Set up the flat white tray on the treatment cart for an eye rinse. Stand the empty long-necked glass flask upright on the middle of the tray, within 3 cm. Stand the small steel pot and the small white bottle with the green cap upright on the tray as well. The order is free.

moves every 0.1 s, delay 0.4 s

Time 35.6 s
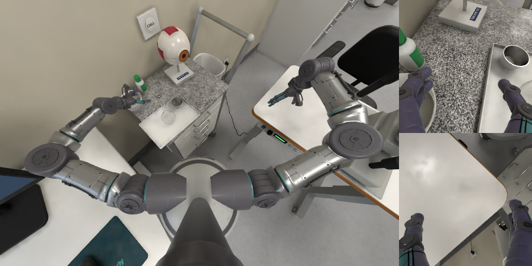C568 R583615325500600500400500497083t500450596i508549597m492549597e588575269 L429628345542561567585500447068t500540597i508461597m492461597e397590264

L489499517497492501500
L493500510498496501500
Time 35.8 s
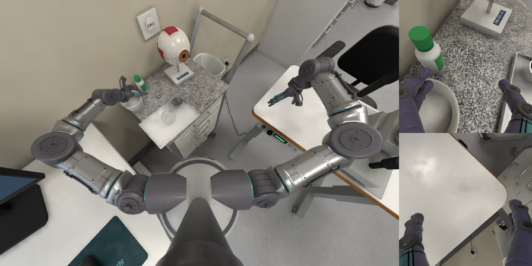C568 R583615325500600500400500497083t500450596i508549597m492549597e588575269 L423627354531564570591500459066t500539597i508461597m492462597e401587270

L496500505500498500500
L499499501500499500500
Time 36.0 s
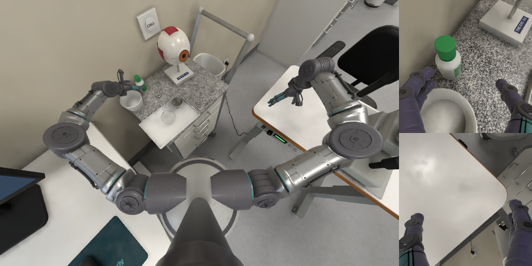C568 R583615325500600500400500497083t500450596i508549597m492549597e588575269 L419627361523567571595500469065t500539596i508462597m492462598e406587277

hold
hold
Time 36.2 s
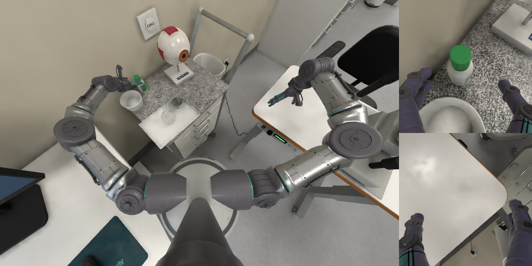C568 R583615325500600500400500497083t500450596i508549597m492549597e588575269 L416627366518569570597500476068t500540596i508461597m492461597e409587281

L500503501
L500507503
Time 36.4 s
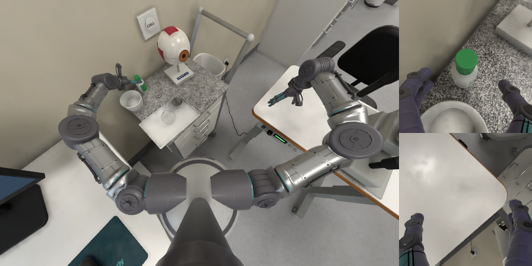C568 R583615325500600500400500497083t500450596i508549597m492549597e588575269 L415627367517569570597500477068t500540596i508460597m492461597e411588282

L501513506
L502519508
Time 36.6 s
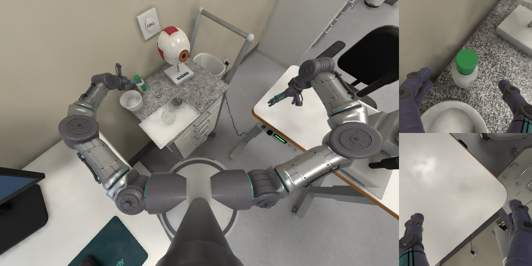C568 R583615325500600500400500497083t500450596i508549597m492549597e588575269 L415627367516570570597500478068t500540596i508460597m492461597e411588282

L502521510
L502521510500501500500t500496500i500502500m500502500
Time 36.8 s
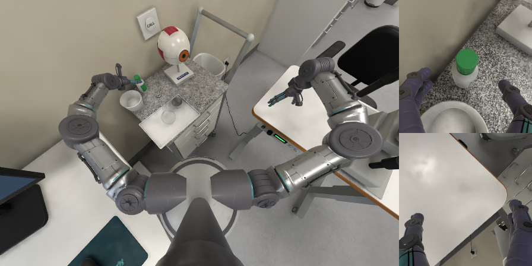C568 R583615325500600500400500497083t500450596i508549597m492549597e588575269 L415627367516570570597500478068t500540596i508460597m492461597e411588282

L502518508t500493500i500505500m500505500
L501514507t500494500
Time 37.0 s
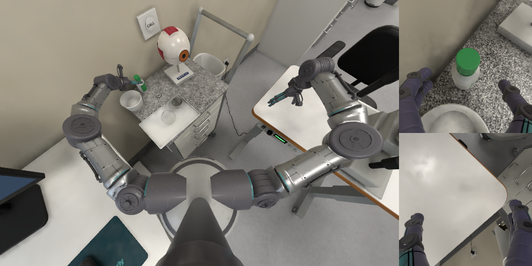C568 R583615325500600500400500497083t500450596i508549597m492549597e588575269 L415630368516570570597500478068t500540596i508460597m492461597e412590284

L501509504t500497500i500505500m500505500
L501505502t500497500i500505500m500505500
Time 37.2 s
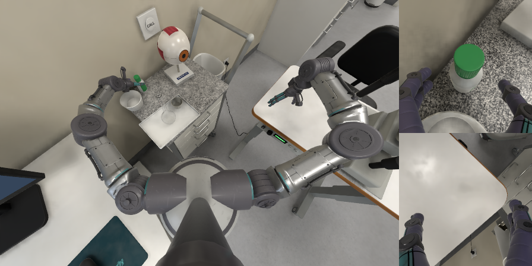C568 R583615325500600500400500497083t500450596i508549597m492549597e588575269 L416635371516570570597500478068t500540596i508460597m492461597e413594286

Lt500495500i500507500m500507500
L500500500500499500500t500492500i500510500m500509500
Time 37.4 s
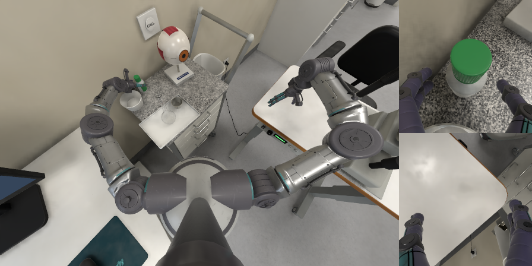C568 R583615325500600500400500497083t500450596i508549597m492549597e588575269 L416639372517570570597500477063t500537596i508462597m492462597e415598288

Lt500492500i500511500m500511500
Lt500493500i500505500m500505500
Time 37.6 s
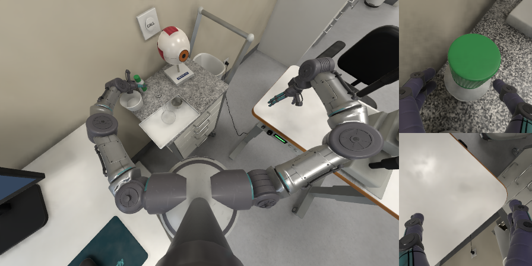C568 R583615325500600500400500497083t500450596i508549597m492549597e588575269 L416642374517570570597500477058t500534596i508465597m492465597e417600290

Lt500494500i500505500m500505500
Lt500501500i500503499m500503499
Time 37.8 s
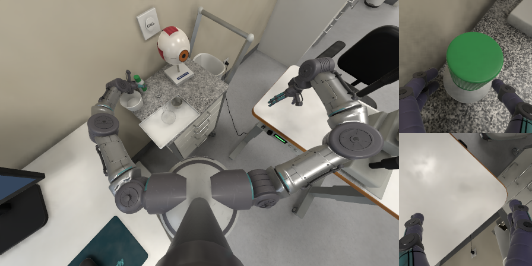C568 R583615325500600500400500497083t500450596i508549597m492549597e588575269 L416642374517570570597500477053t500532596i508468597m492469597e417600290

Lt500495500i500508499m500507499
Lt500489498i500512498m500511498
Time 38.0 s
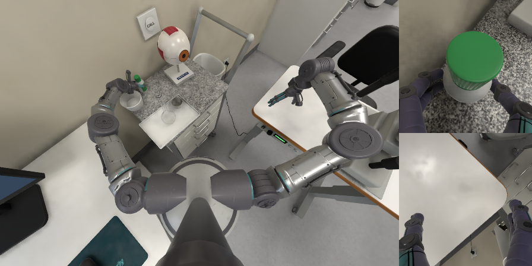C568 R583615325500600500400500497083t500450596i508549597m492549597e588575269 L416642374516570570597500477042t500527596i508474597m492474597e417600290

Li500509499m500509499
L500498500t500484497i500512498m500511498
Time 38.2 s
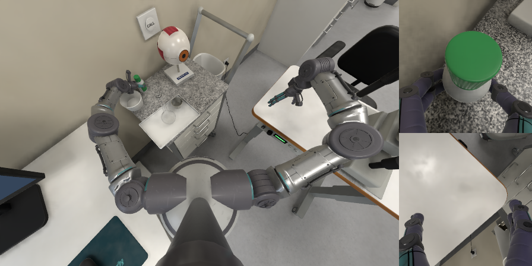C568 R583615325500600500400500497083t500450596i508549597m492549597e588575269 L416642374516570570597500477040t500526596i508475597m492476597e417600290

L500496500m500511498
L502489500500501500500m500512498
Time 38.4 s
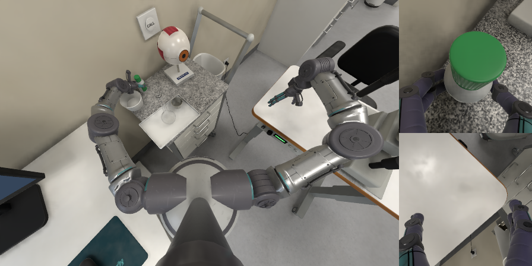C568 R583615325500600500400500497083t500450596i508549597m492549597e588575269 L416642374516570570597500477039t500528596i508477597m492477596e417600290

L504482499500502500500
L506476496500504500500
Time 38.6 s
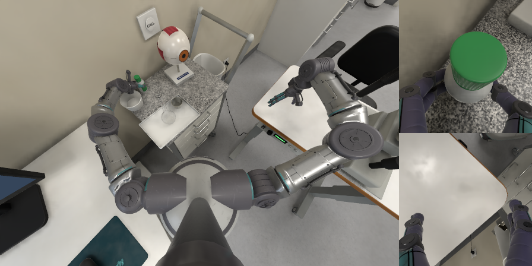C568 R583615325500600500400500497083t500450596i508549597m492549597e588575269 L416642374516570570597500477038t500527596i508477597m492478597e417600290

L507472491500507500500e491484490
L510472483500510500500e484483482
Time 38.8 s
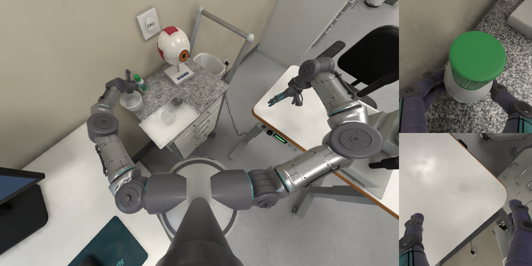C568 R583615325500600500400500497083t500450596i508549597m492549597e588575269 L417641374516570570597500477038t500527596i508477597m492478597e417600290

L512475474500512500500e479482476
L513481464500514500500e475485469
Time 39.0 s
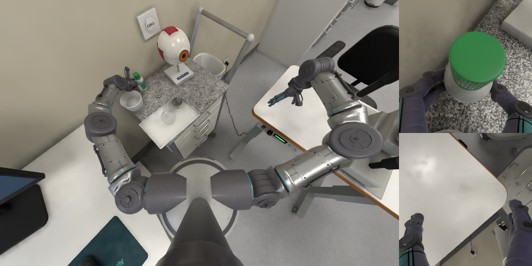C568 R583615325500600500400500497083t500450596i508549597m492549597e588575269 L418636374518570570597500475038t500527596i508477597m492478597e417597290

L513488456500516500500
L514495452500517500500
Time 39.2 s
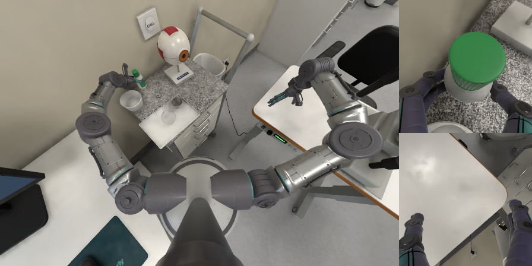C568 R583615325500600500400500497083t500450596i508549597m492549597e588575269 L420630371522570568595500469038t500527596i508477597m492478597e415594288

L515499451500517500500
L515504451500516500500
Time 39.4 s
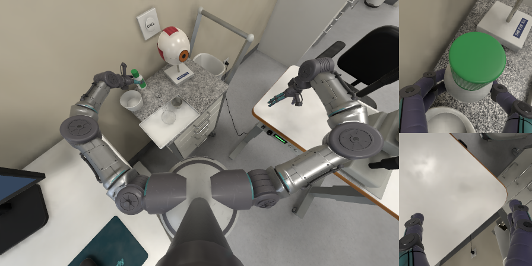C568 R583615325500600500400500497083t500450596i508549597m492549597e588575269 L422625364528570566592500460038t500527596i508477597m492478597e410590283

L515508451500516499500
L516511452499515499500
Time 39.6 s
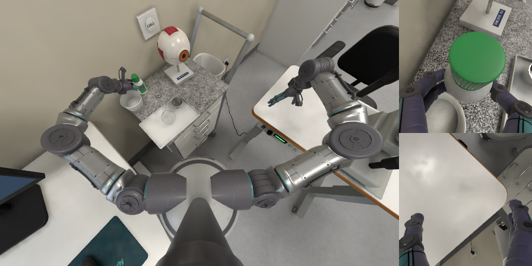C568 R583615325500600500400500497083t500450596i508549597m492549597e588575269 L425623354536569562586501449038t500527596i508477597m492478597e404587275

L517515454499514500500
L517519458499513500500
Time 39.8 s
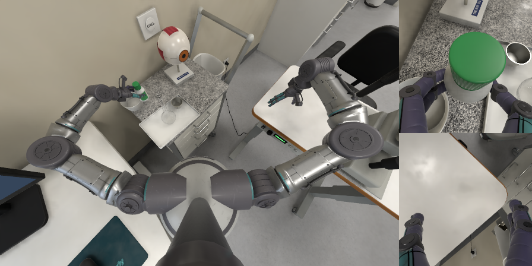C568 R583615325500600500400500497083t500450596i508549597m492549597e588575269 L429623343544569557579501438038t500527596i508477597m492478597e399588266

L516521463500510500500
L513522471500507500500
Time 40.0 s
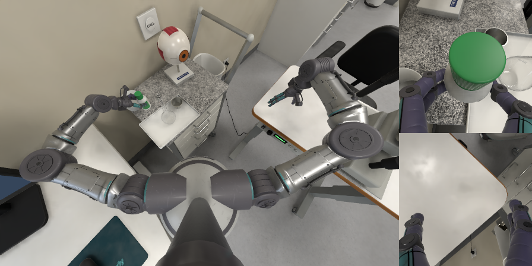C568 R583615325500600500400500497083t500450596i508549597m492549597e588575269 L432625332551569551571500429038t500527596i508477597m492478597e395591259

L511521479500505500500
L508517487
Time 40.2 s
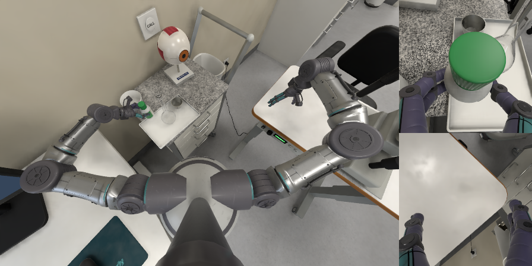C568 R583615325500600500400500497083t500450596i508549597m492549597e588575269 L436629322556569546563500422038t500527596i508477597m492478597e392596252

L504512493
L502508497499500500500
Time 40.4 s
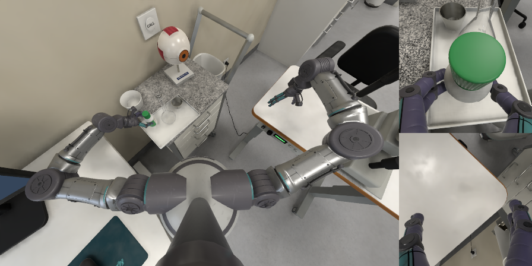C568 R583615325500600500400500497083t500450596i508549597m492549597e588575269 L440634314559569542558501418038t500527596i508477597m492478597e391602247

hold
L500501500
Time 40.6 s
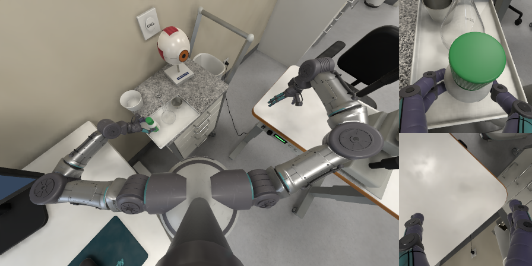C568 R583615325500600500400500497083t500450596i508549597m492549597e588575269 L442638310560569540555501417038t500527596i508477597m492478597e391606244

hold
hold
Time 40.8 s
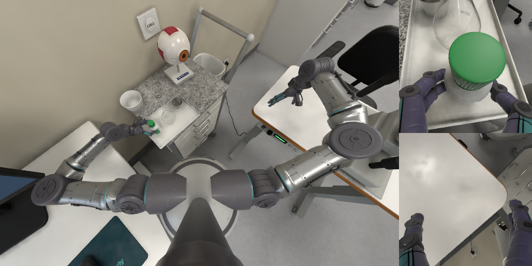C568 R583615325500600500400500497083t500450596i508549597m492549597e588575269 L443641309560569540555500417038t500527596i508477597m492478597e391607243

Lt500488498i500509498m500509498
L500500500500499500500t500496500i500503500m500503500
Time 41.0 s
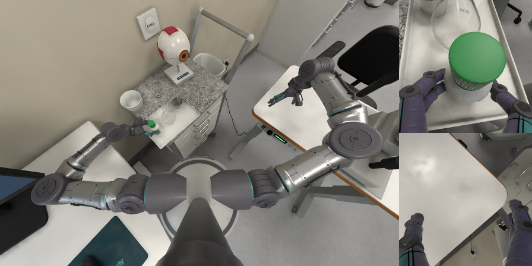C568 R583615325500600500400500497083t500450596i508549597m492549597e588575269 L443641309560570540555500417038t500527596i508477597m492478597e391607243

Lt500501500i500499500m500499500
L500499499
L498496499t500501500i500499500m500499500
L496492498t500501500i500499500m500499500
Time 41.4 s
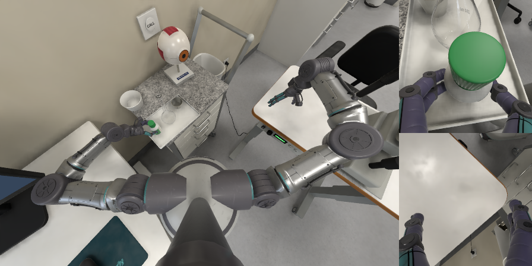C568 R583615325500600500400500497083t500450596i508549597m492549597e588575269 L443641309560570540555500417038t500527596i508477597m492478597e391607243

L494484496t500503500i500497500m500497500
L491477494t500502500i500498500m500498500
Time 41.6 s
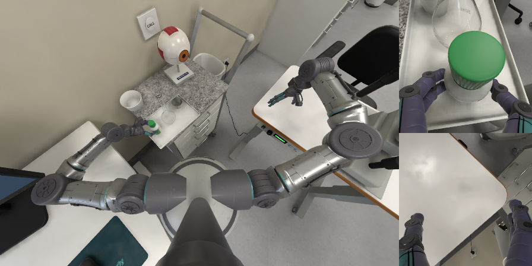C568 R583615325500600500400500497083t500450596i508549597m492549597e588575269 L443641309560570540556500417041t500528596i508476597m492477597e391607243

L488471492t500505500i500494500m500493500
L487468491t500507500i500491500m500490500
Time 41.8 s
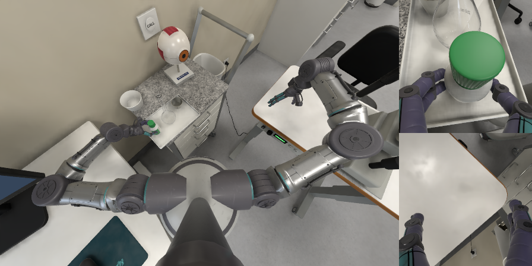C568 R583615325500600500400500497083t500450596i508549597m492549597e588575269 L442640309560570540556500417042t500529596i508476597m492476597e391608243

L488470491t500510500i500489500m500488500
L490475493t500511500i500488500m500488500
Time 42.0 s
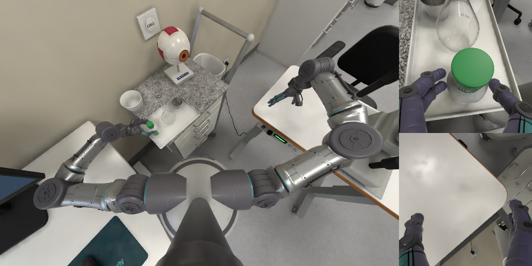C568 R583615325500600500400500497083t500450596i508549597m492549597e588575269 L441636308560570540556500417044t500530596i508474597m492475597e391609241

L493482495t500511499i500488499m500488499
L496489497t500510499i500488499m500488499
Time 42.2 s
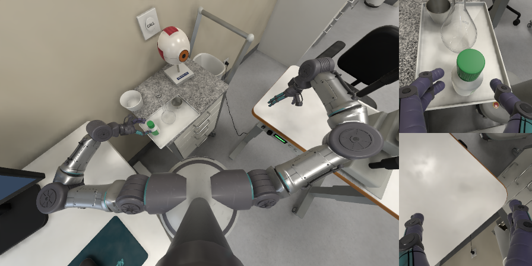C568 R583615325500600500400500497083t500450596i508549597m492549597e588575269 L438629306560570540556500417049t500532596i508472597m492472597e391611239

L499495499i500491499
hold
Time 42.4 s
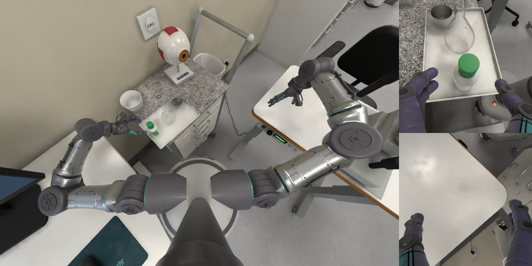C568 R583615325500600500400500497083t500450596i508549597m492549597e588575269 L435623304560570540556500417062t500538596i508465597m492465597e391612238

Li500498500
hold
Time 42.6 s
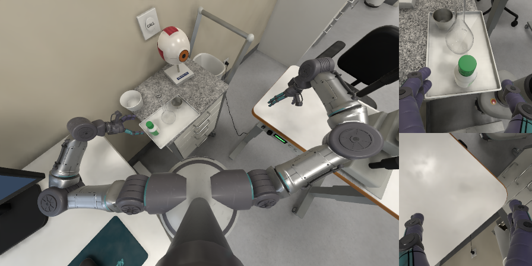C568 R583615325500600500400500497083t500450596i508549597m492549597e588575269 L434619303560570540556500417076t500545596i508458597m492458597e391612238

hold
hold
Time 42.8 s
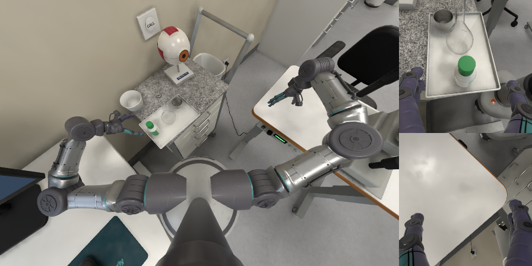C568 R583615325500600500400500497083t500450596i508549597m492549597e588575269 L434619303560570540556500417083t500549596i508452596m492452597e391612238

hold
hold
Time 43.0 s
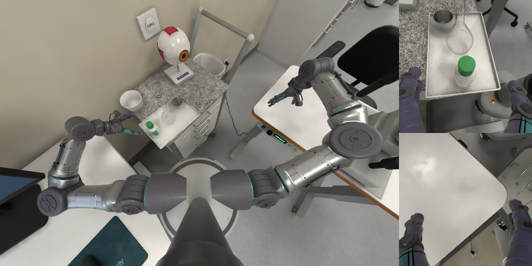C568 R583615325500600500400500497083t500450596i508549597m492549597e588575269 L434619303560570540556500417083t500550595i508451596m492451596e391612238

hold
hold
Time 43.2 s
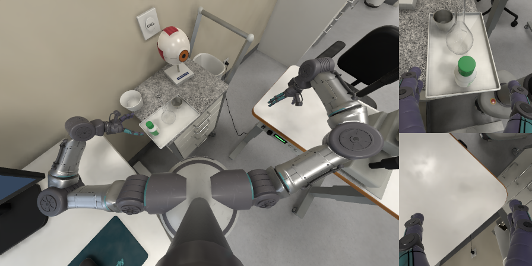C568 R583615325500600500400500497083t500450596i508549597m492549597e588575269 L434619303560570540556500417083t500550595i508450596m492451596e391612238

hold
hold
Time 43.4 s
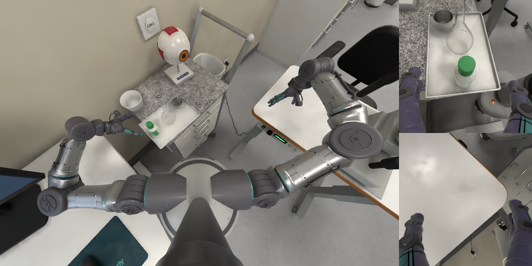C568 R583615325500600500400500497083t500450596i508549597m492549597e588575269 L434619303560570540556500417083t500550595i508451596m492451596e391612238

hold
hold
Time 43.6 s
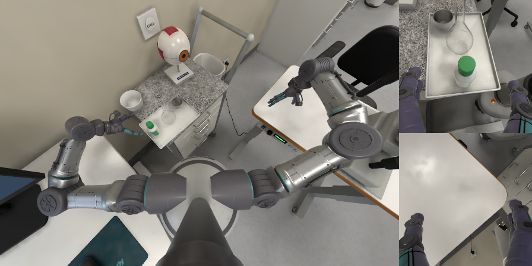C568 R583615325500600500400500497083t500450596i508549597m492549597e588575269 L434619303560570540556500417083t500550595i508451596m492451596e391612238

done
